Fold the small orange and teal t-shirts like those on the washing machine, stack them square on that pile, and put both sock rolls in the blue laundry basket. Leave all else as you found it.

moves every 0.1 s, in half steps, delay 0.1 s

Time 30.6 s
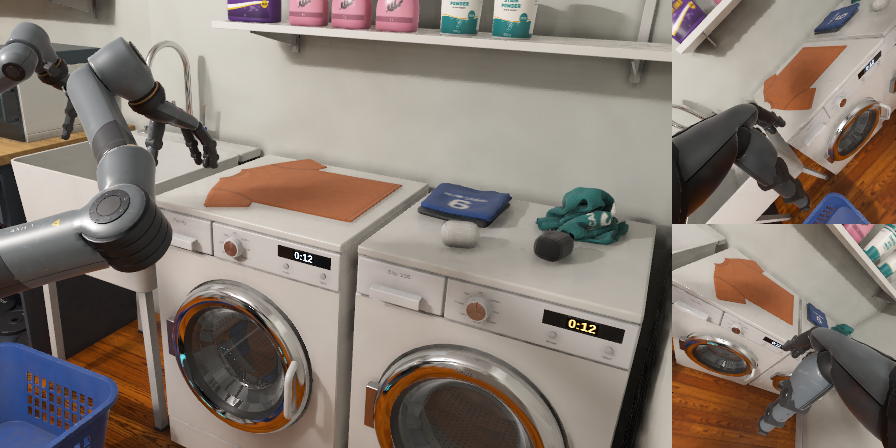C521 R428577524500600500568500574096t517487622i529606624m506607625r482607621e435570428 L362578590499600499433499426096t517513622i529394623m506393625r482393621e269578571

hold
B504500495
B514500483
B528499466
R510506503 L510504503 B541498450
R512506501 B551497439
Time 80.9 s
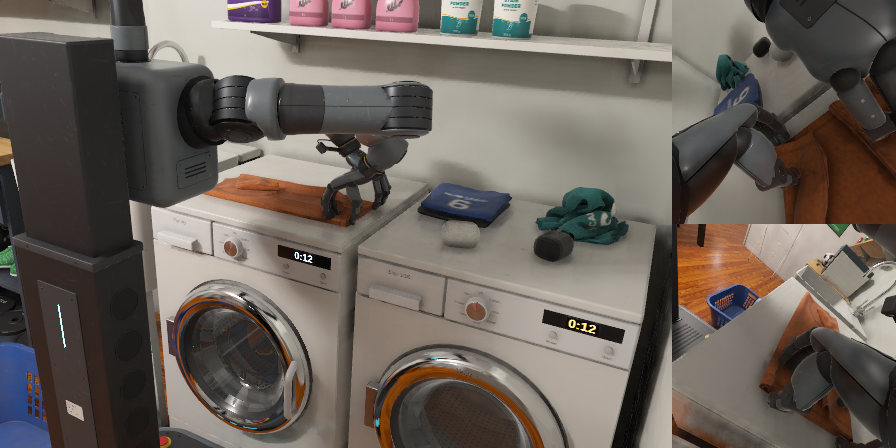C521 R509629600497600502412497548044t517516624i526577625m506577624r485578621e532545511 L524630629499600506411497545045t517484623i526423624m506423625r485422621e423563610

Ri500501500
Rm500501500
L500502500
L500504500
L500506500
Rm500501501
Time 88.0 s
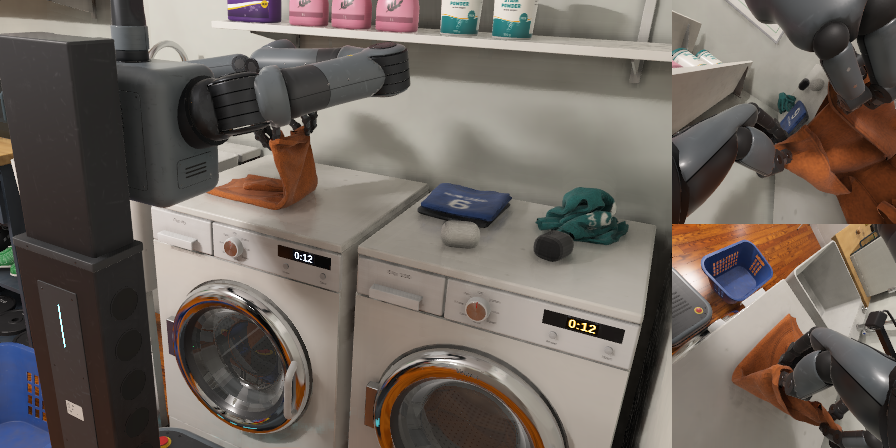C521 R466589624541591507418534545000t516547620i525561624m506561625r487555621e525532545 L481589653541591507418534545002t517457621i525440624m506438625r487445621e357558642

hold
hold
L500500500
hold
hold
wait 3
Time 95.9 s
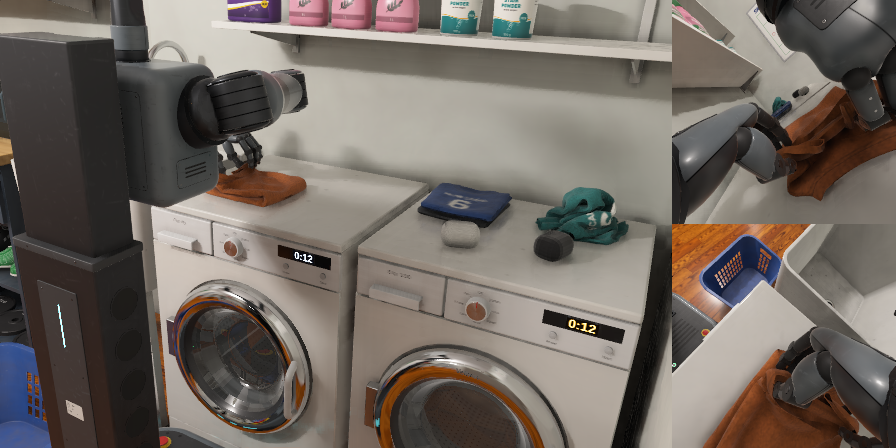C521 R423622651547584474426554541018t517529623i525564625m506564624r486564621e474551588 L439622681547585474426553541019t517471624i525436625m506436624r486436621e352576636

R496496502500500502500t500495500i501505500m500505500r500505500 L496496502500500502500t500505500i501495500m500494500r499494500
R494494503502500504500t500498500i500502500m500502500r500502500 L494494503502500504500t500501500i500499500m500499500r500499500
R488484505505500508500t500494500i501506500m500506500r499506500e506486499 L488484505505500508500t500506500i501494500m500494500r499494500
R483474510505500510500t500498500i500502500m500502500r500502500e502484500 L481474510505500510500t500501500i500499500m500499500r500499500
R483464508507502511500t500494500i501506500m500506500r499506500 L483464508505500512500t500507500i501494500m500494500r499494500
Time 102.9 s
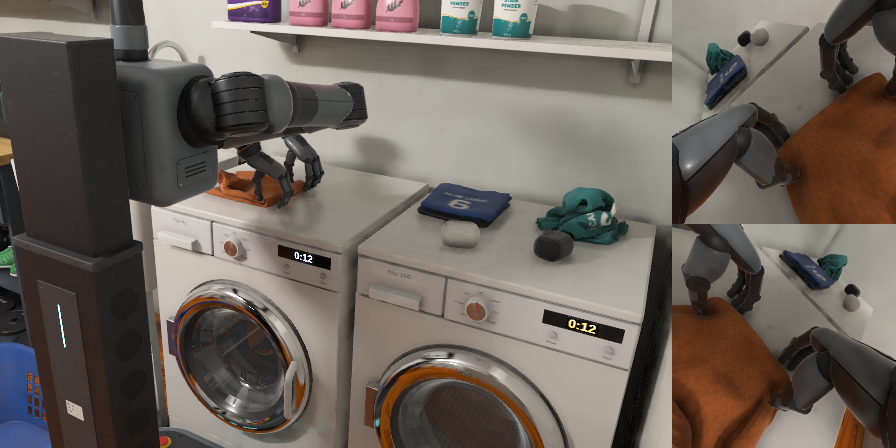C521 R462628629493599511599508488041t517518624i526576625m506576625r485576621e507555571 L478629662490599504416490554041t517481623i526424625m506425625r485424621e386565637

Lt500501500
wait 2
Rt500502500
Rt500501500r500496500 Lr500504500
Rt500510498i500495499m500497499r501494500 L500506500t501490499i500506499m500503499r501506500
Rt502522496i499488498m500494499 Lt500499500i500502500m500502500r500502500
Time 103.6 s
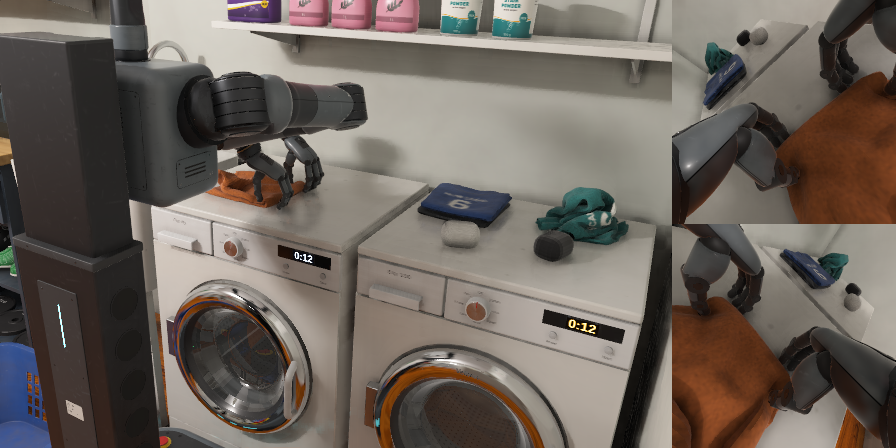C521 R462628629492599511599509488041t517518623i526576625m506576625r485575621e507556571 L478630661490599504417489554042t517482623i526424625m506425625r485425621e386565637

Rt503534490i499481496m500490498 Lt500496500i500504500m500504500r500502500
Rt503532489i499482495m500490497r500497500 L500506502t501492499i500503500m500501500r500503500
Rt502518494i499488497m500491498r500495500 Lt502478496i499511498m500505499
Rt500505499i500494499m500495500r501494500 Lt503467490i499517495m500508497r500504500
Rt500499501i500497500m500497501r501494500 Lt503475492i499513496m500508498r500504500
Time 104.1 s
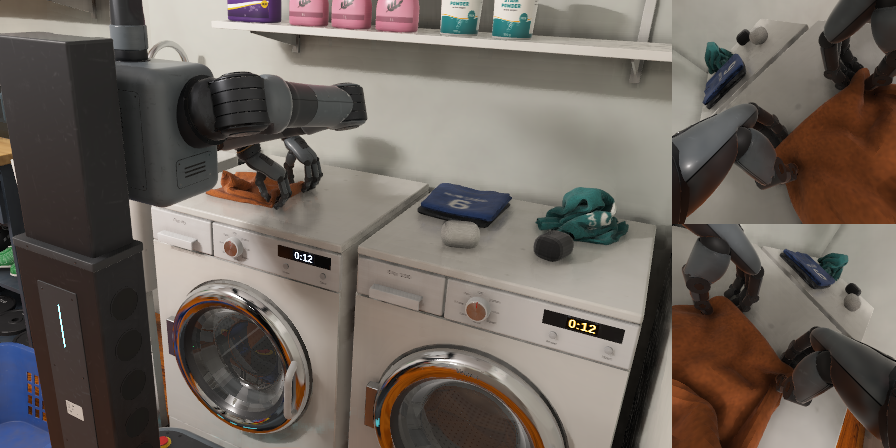C521 R462629629493599511599508488006t518542619i525562622m506566622r486568621e507556571 L478630661490599504417489554028t517475622i526431624m506429624r485431621e386566637

Rt500498501m500499501r500497500 Lt502486496i499508498m500507499r500505500
Rt499493502i500501500m500501500r500501500 Lt501497500i500504500m500504500r500505500
Rt499488503i500504501m500503500r500505500 Lt500501501i500502501m500502501r500504500
Rt499487504i500506502m500503501r499506500 Lt500503502r500504500
Rt499487503 Lt499504502i500501501
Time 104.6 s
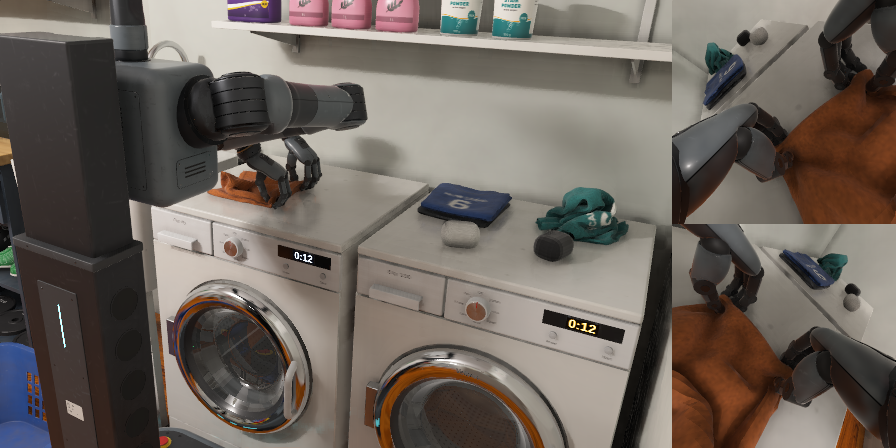C521 R462629629493599511599508488015t518534621i525565624m506567624r486566621e507556571 L479630661491599504417490554008t518461620i525438623m506435624r486438621e386566637

Rt499488503r500502500 Lt499504502i500500501r500503500
Rt499495501i500498500m500498500r500498500 Lt499504501m500501500r500501500
Rt499497501 Lt499506502i500498500m500500501r500498500
Lt499508502i500497500m500499501r499494500
Rt499498501 Lt499508502i500497500m500498500r499494500
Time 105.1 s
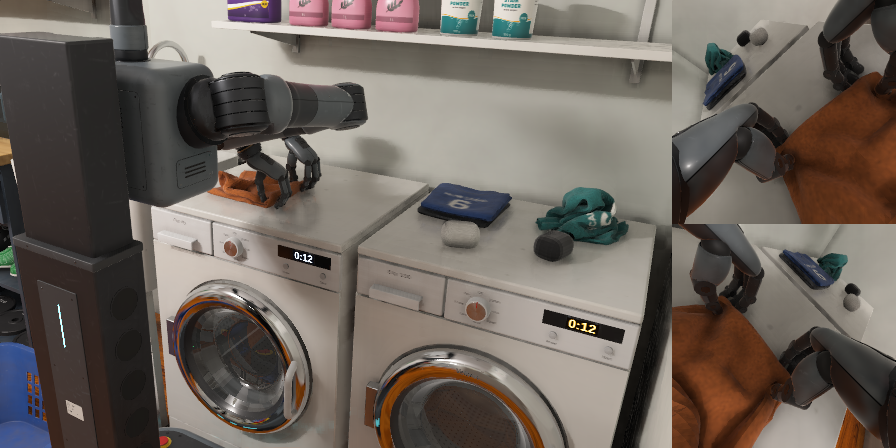C521 R462628629493599511599508488023t518527624i525567625m506567625r486567621e507555571 L479630661491599504417490554012t517464622i525437625m506435624r486440621e386566637

Lt500508502i500498500
Rt498498500 Lt500508501
Rt499503499i500497499r500495500 Lt500501500i500501500m500501500r500505500
Rt500509498i500494499m500497500r501493500 Lt500495499i500504499m500502500r501506500
Rt501514497i499492498m500496499 Lt501488497i499507498m500504499
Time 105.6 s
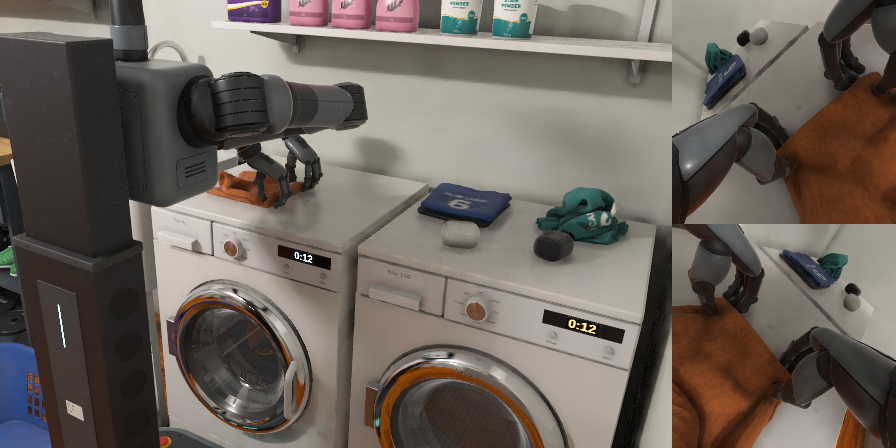C521 R462628629493599511599509488022t517528624i525566625m506566625r486565621e507555571 L479630661490599504417490554020t517470623i525434625m506434624r486435621e386566637

Rt501515496i499492498m500496499 L498508502t502483495i499509497m500505498
Rt502519493i499489496m500494497r500498500 Lt503478492i499511497m500506498
Rt502515494i499491497m500495498r500498500 Lt503480492i499510497m500506498
R504506500t503522491i499487496m500493498 L502508500t504475488i499514495m500508497r500501500
Rt503523490i499486495m500493498 Lt504474487i499515494m500508497r500502500
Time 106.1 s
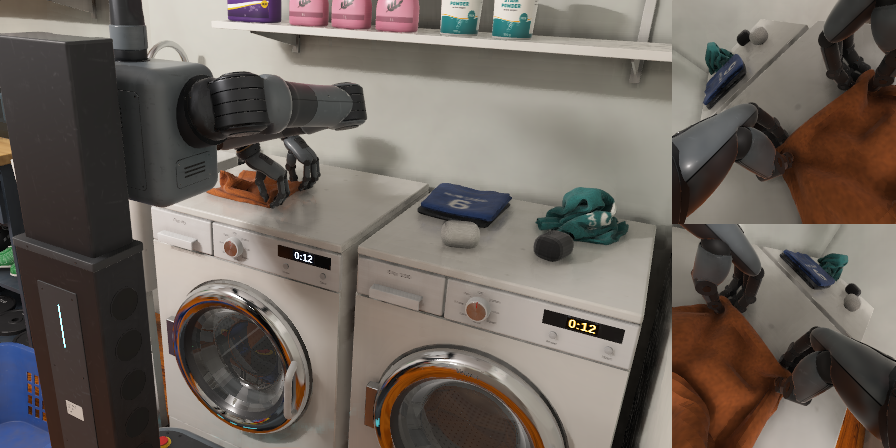C521 R462628629493599511599508488005t517538621i525559623m506561623r486558621e507556571 L478630661490599504416490554006t517461621i525440623m506438623r486440621e386566637

Rt504527487i499484493m500492497r500499500 Lt504473487i499516494m500509497
Rt504528486i499482493m500491497r500498500 Li499517493
Rt504528486 Lt504473486m500509497r500501500
R500506500t504529485i498481492m500490496r500498500 L500508502t504472486i498518493m500510497r500502500
Rm500490496r500498500
Rt504530485i498480492r500498500
R502508500m500490496 Li498519493m500510496r500501500
Re498498502 Lt505471485
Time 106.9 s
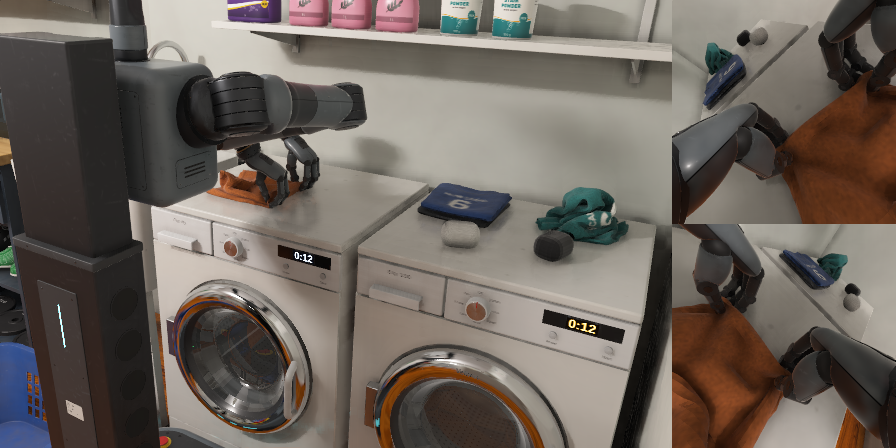C521 R462628629493599511599508488003t517539622i525559624m506560624r487555621e507556571 L478630661491599504416490554004t517460621i525440624m506439624r487443621e386566637

Rt504531484i498479491m500489496r500498500 Li498520492r500501500e502496502
Lm500511496
Lr500501500
Rm500489495
hold
R500502500 L500504502498500500500t505470485r500501500
R500496498 L498498502
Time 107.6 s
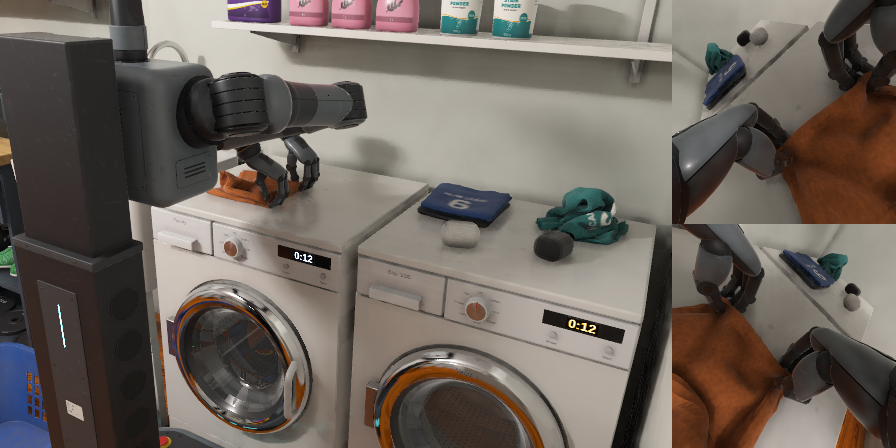C521 R462628629493599512599508488003t517539622i525558625m506559624r487554622e507555571 L478630661491599504416490554004t517460621i525440624m506440624r487445621e386565637

R498486498500500498500 L496488500498500498500
R496476496500500496500 L496476498i498521491m500512495
R494468497500500496500r500499499 L494468497498500496500
R494462497500500496500 L494462497
R494460497499498494500e491464511 L492460499498496496500t505470484
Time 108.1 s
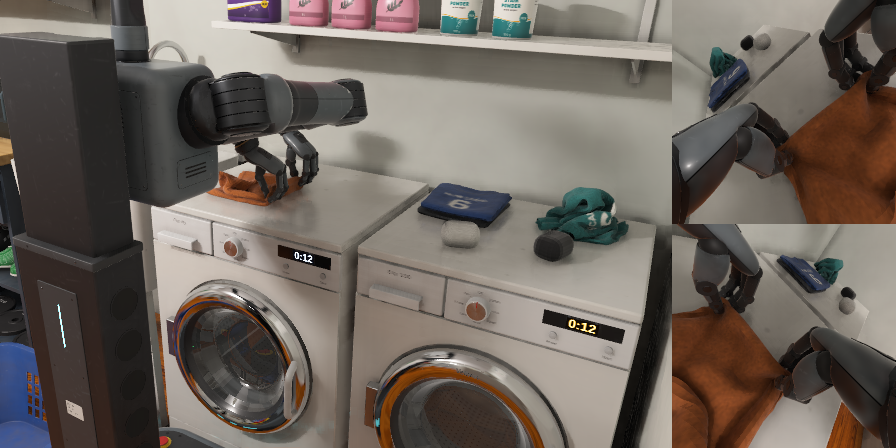C521 R461624628495599511599506488003t517539622i525558625m506559624r487553621e507553572 L478625661492600503416492554003t517459622i525440624m506440624r487445621e383564638

R494458501499494492500e489444513 L490458501495492494500
R492456501499490492500e485438511 L484456503495490492500
R490454501497490492500r500499500e483436510 L480454506497490492500
R488450501497490492500i498478490e481436508 L477450508497490494500r500501500
R488446503499490492500m500489495e478436506 L473446511495490494500
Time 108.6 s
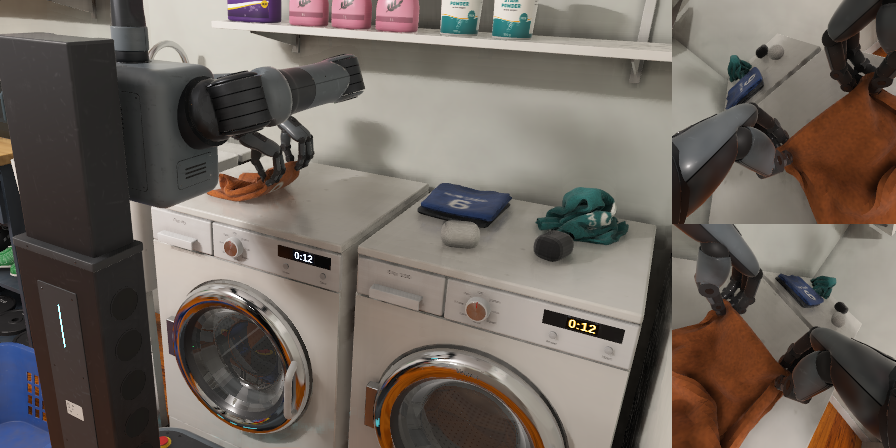C521 R459612628501599510600500494003t517539622i525558625m506559624r487553621e503539574 L474614661498600500413498548003t517459622i525440624m506440625r487445621e374560641

R490452503499492494500e478438502 L475452510495492494500
R490462503500494496500e478444500 L479462508497494494500
R494476503e484464500 L486476503498496498500
hold
hold
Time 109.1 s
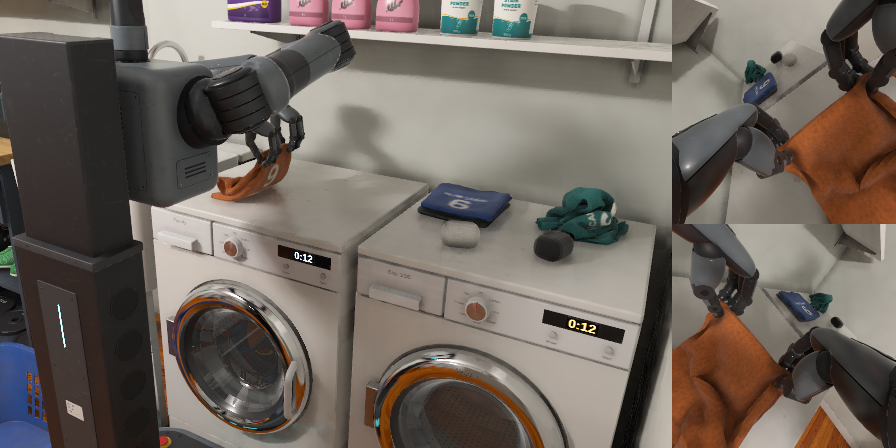C521 R457601629505599510600495501003t517539622i525558625m506559624r487553621e498525575 L468602664503600497409504542003t517459622i525440624m506440625r487446621e366557642

hold
hold
hold
hold
hold
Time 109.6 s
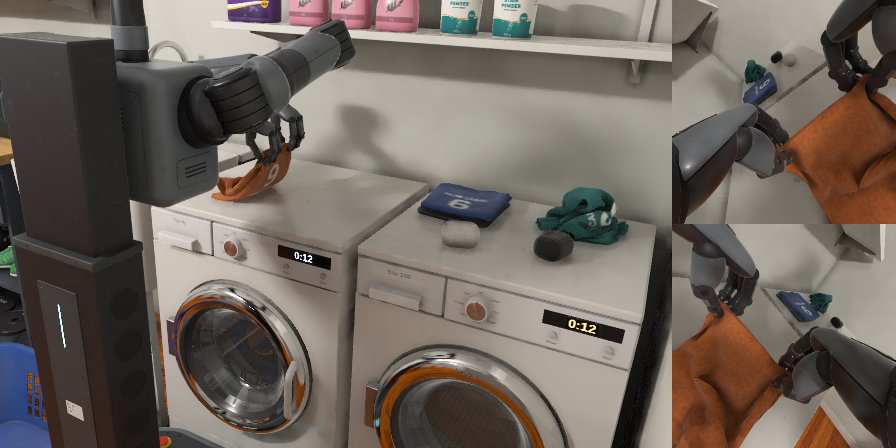C521 R457601629505599510600495500003t517539622i525558625m506559624r487553621e498524575 L469602664502600497409503542003t517459622i525440624m506440625r487446621e366557642

hold
hold
R492484501500498496500e486476501 L492484505500498496500
R484466503501496494500e470450501 L483466508497494494500
R478448504501494492500e457432496 L473448509497492492500
R474440504501492490500e449424491 L469440509495492490500
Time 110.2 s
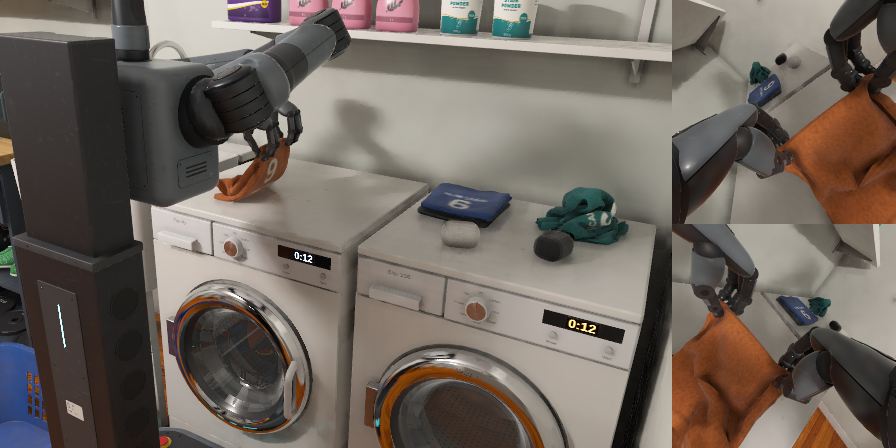C521 R455596630508599511600492502003t517539622i525558625m506559624r487553621e495519575 L467597665505600496408506539003t517459622i525440624m506440625r487446621e363556642

R478438506501492490500e451432489 L469438507495492490500
R484440505499492488500e456440484 L469442507495490490500
R490444503501490490500e462446479 L472446507497490490500
R492448501501488490500e476458478 L474448504497488490500
R498450498503482488500t504531484e492468479 L472448503497480488500
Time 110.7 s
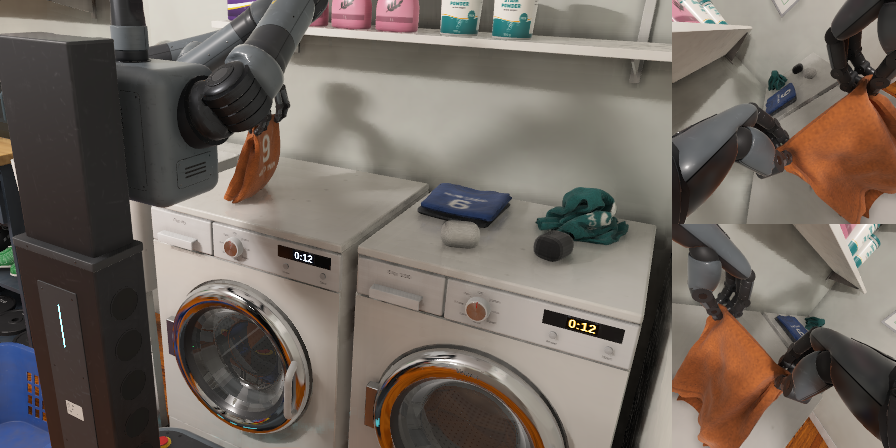C521 R451580631516598513598482511003t518540622i525559625m506559624r487553621e483502571 L459581667515599494406516531003t516459622i525440624m506440625r487445622e352551642

R504450498503476488500e506472473 L470452501497474488500
R508452495505474487500 L470452499497472486500
R512454495505474487500 L472454497499472486500e440474480
R514460495505474487500 L474460496499472486500e439472474
R516464495505472487500 L475466494499472486500
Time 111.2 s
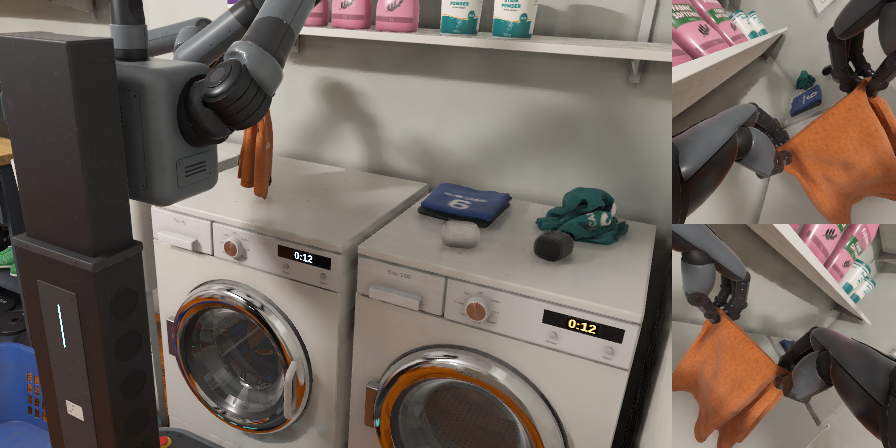C521 R453566631525594522589469533003t518540622i525559625m506559624r487553621e485492562 L451567667530595498405530504003t516459621i525440625m506439625r487445622e333544636

R518474494505472487500 L483476490499474488500
R520480496505474489500 L489480487499472488500
R526486494505472491500 L493486485501470490500
R530488495507470493500e554508457 L496488482503470490500
R534490495507472493500e558516454 L500490480503472490500
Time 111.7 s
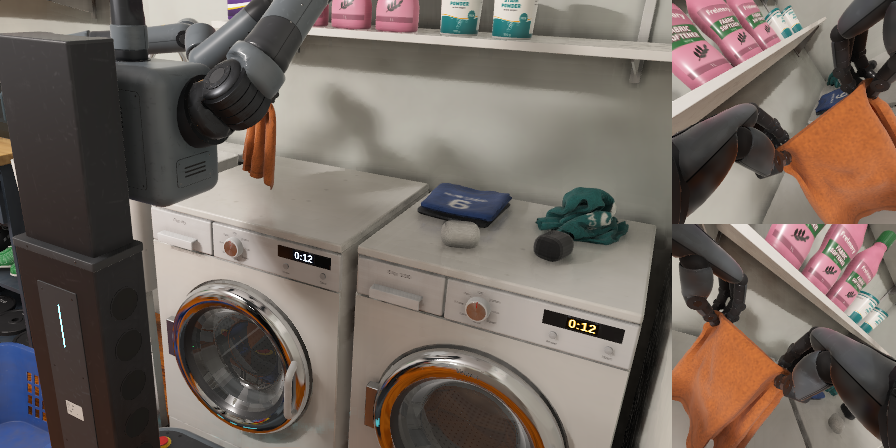C521 R458560630527591532576460552002t518540622i525559625m506559624r487553621e493490554 L448562665538592507410539481003t515458621i525440625m506439625r487445622e324540630

R536492497507474493500e554516453 L502492480501472492500
R528494499506480495500 L503496486501480494500
R518498500504486498500 L503498492502486496500
R510500501502488498500 L501498494500490496500
R496504502500486498500e551560505 L501498494500490496500
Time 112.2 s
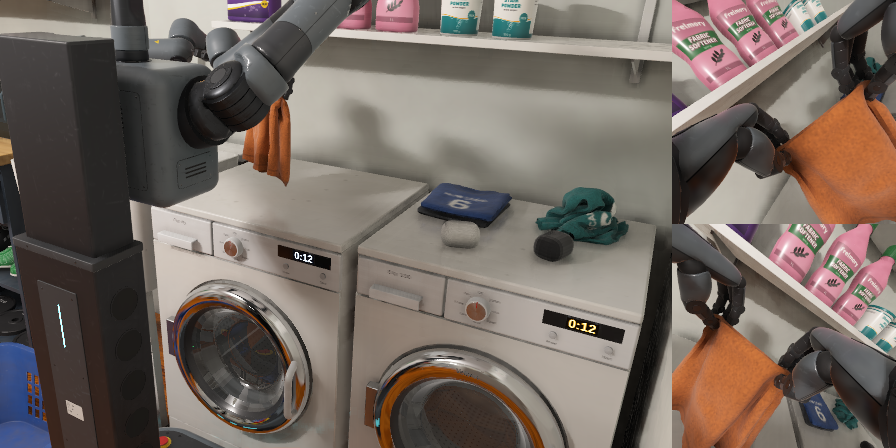C521 R465559630523588541562454563002t518540622i525559625m506559624r487552621e505494543 L448560661541590516418545464003t515458621i525440624m506439625r487445622e320540627

R496502500500486498500e580618523 L501498494502490498500
R522498500504492500500e586648514 L503500494502490498500
R530496501506492499500e575658503 L505500491502488496500
R528496499506488497500e554662495 L505500491502486496500
R524498498504488498500e535644487 L503498490502486496500e505508506
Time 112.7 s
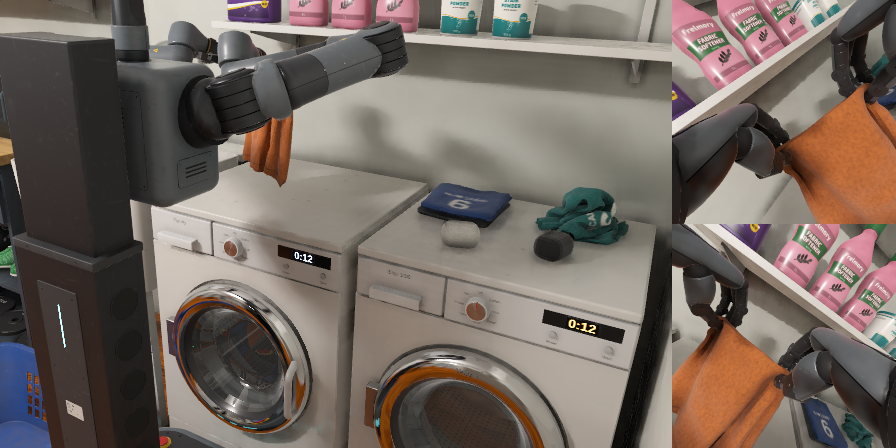C521 R468559630520587545554452569002t519540622i525559625m506559624r487552621e523523545 L449560660542588522423548457003t514458621i525440624m506439625r487445622e320542628

R526498500504488498500e522622478 L503498490502486496500
R530498503506482497500e515624462 L507500487504480496500t507471485
R539500504508474497500e510620439 L512502483504474496500
R549502505510472497500e510586417 L518502478506470495500
R553500507510470497500e509548407 L522498478506468495500
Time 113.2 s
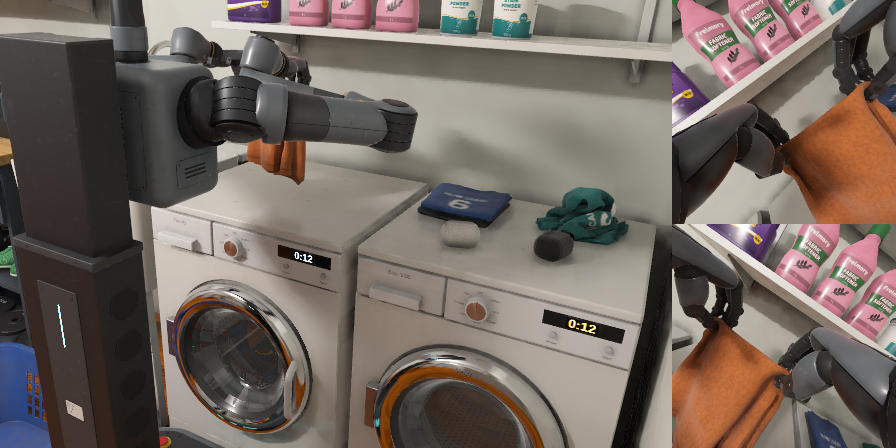C521 R477558631514584552540447575002t519540622i525559625m506559624r487552621e529558536 L451560657541585532435552444002t514458621i525440624m506439625r487445622e324547631

R549502507510470497500e508520409 L524500476505470493500
R547502510510470497500 L526500477505470493500
R541500510508474499500 L524500482506474495500
R533500509506480499500 L521500484504480498500i498521491
R519498506 L511500491502488500500
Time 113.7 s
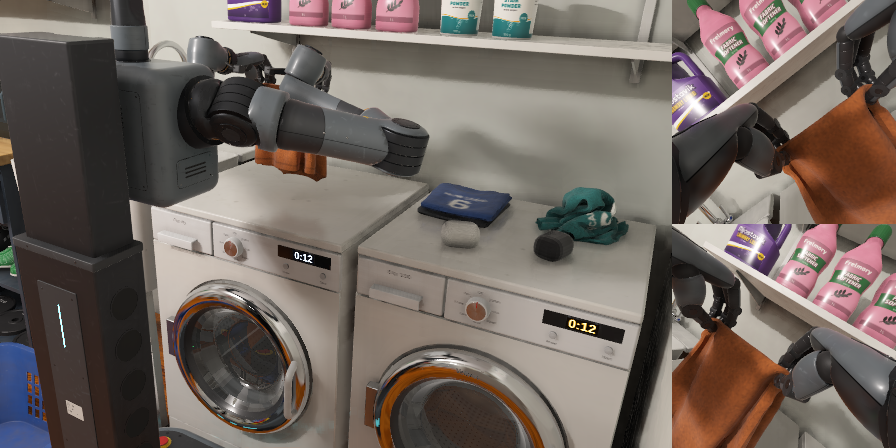C521 R489558633501580560519441579002t519540622i525559625m506559624r487552621e531562513 L457560651535581546454558432002t513458621i525440624m506439625r487445622e343555639

R506498501
L498500500m500513494r500502499
R498500500500498500500
Li498521491
hold
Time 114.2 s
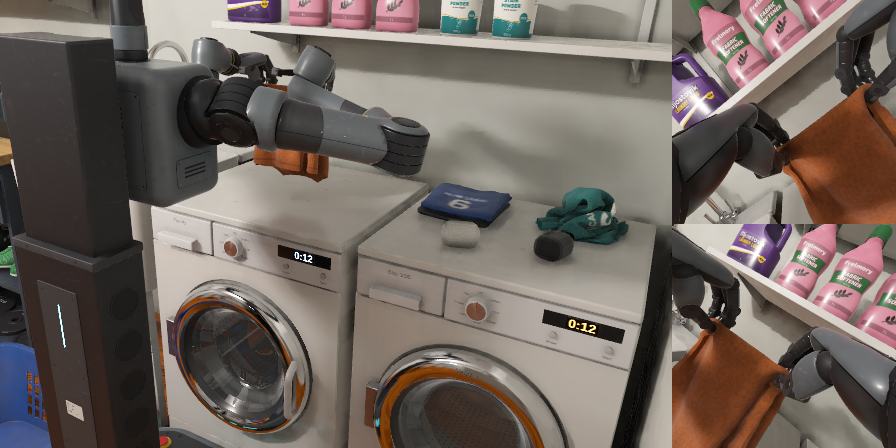C521 R491558634500580560516440579002t519540622i525559625m506558624r487552621e531561510 L458560651533581548457558431002t513458621i525440625m506439625r487445622e348556640

hold
Lt508470485
hold
hold
Lt508470484i498522491m500514494
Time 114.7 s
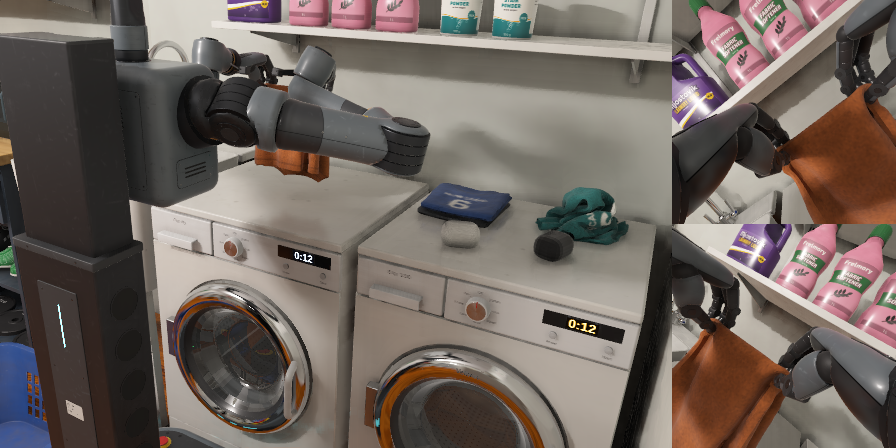C521 R491558634499580560516440579002t519540622i525559625m506558624r487552621e531561510 L458560650533581548457558431002t513458621i525440625m506439626r487445621e348556640

hold
R498498500 Li498522490r500502499
R498490500 L498490498i498522490
R500478498 L500476498
R500466498 L500462500m500515493r500502500
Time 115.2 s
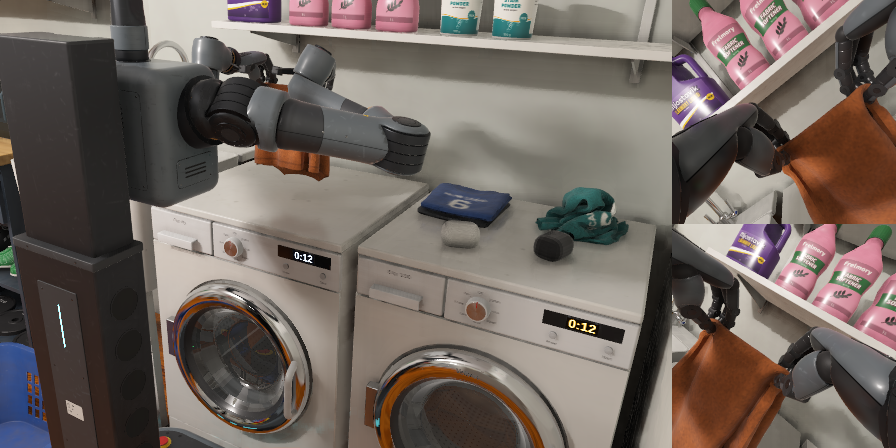C521 R491556634499580560516440579002t519540622i525559625m506558624r487552621e531560510 L458557650533581548457558431002t513458621i525441625m506438626r487445621e348555641

R500456500 L500450500
R500458500 L498454500
R500466500 L500464500
R500480500 L500478500
hold
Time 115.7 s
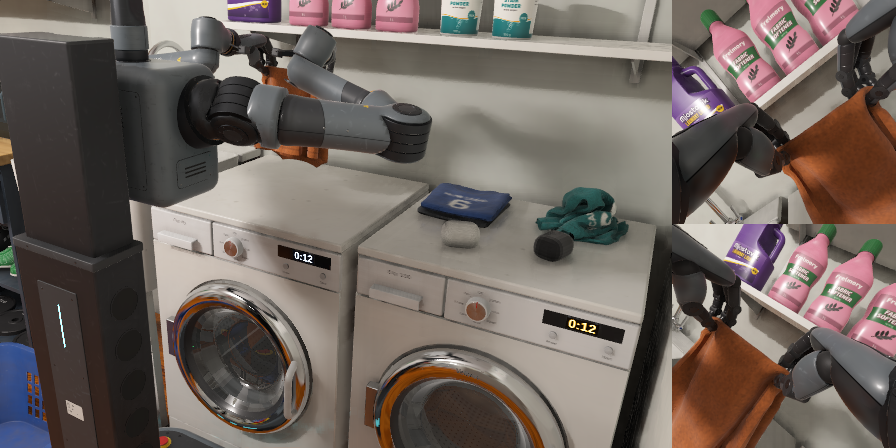C521 R491547634499580561516440579002t519540622i525559625m506558624r487552621e532556512 L458548650533581548457558431002t513458621i525441625m506438626r487445622e350552641

hold
hold
R498500498
B497500503
B490500510
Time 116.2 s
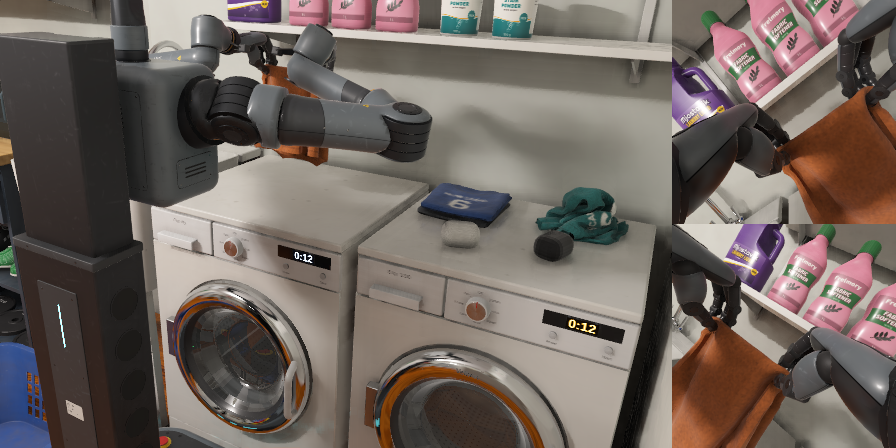C521 R491547634499580561516440579002t519540622i525559625m506558624r487552621e532555512 L458547651533581548457558431002t513458621i525441625m506438626r487445622e350551641

B481500522
R493496495 L493494493 B472499533
L491494493 B462498544
R492496497 B454498551
L496498496 B447497557
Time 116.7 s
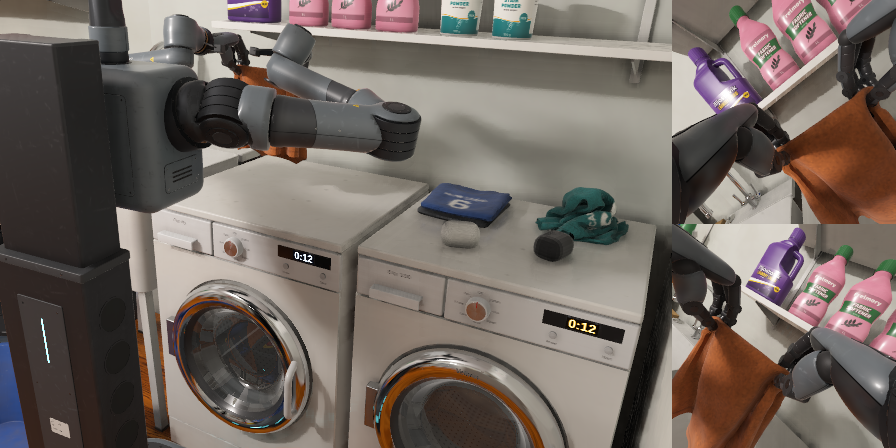C521 R471547631492580560507440580002t519540622i525559625m506558624r487552621e527555514 L437547644527581551465558427002t513458621i525441625m506438626r487445622e334551625

B441497564
Rm500489496 L500496496502498500500 B437496569
L497496494 B435496572
R500498498 B432495575
Rt503531484r500499500 B431495575
